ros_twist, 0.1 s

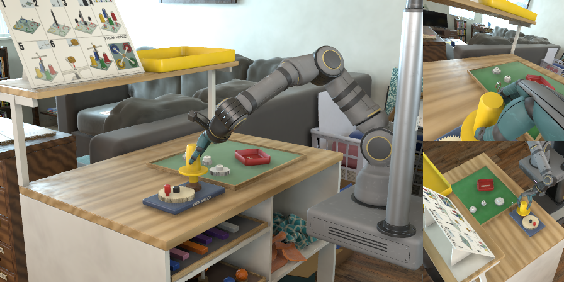R 447 331 110, 47 31 -83, 55 -83 0, 35, tips 12 13 105, 18 61 106, 3 62 106. Camera -534 1330 533, 65 -71 -26, -74 -67 -1

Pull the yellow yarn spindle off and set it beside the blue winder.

twist: {linear: {x: 0.000, y: 0.000, z: 0.000}, angular: {x: 0.00, y: 0.00, z: 0.00}}
gripper: {position: 0.017}
thumb: {thumb_x: 0.029, thumb_y: 0.172, thumb_z: -0.080}
index: {index_x: 0.000, index_y: -0.105, index_z: -0.039}
middle: {middle_x: 0.000, middle_y: -0.054, middle_z: -0.019}
